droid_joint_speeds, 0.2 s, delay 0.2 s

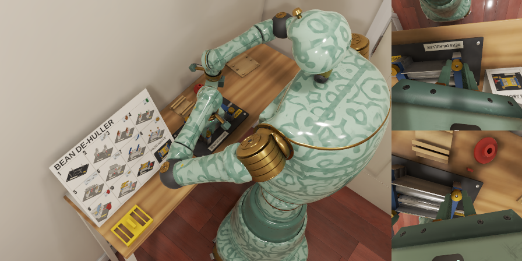R joints 73 22 -92 91 101 -98 72, 436 -73 86, -1 -1 -100, 50 -87 1, 23. L joints 47 25 -70 114 97 -129 -75, 335 77 86, 0 0 -100, 31 95 0, 24. Torso joints 434. Base. Camera -138 708 1286, 36 -42 -83, -76 -65 0

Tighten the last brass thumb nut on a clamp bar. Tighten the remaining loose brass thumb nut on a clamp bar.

[-0.07, 0.00, 0.07, -0.01, -0.06, -0.03, -1.07, 0.65, 0.01, 0.00, -0.01, -0.01, -0.01, 0.03, 1.07, 0.65, 0.005, 0.000, 0.000, 0.00]
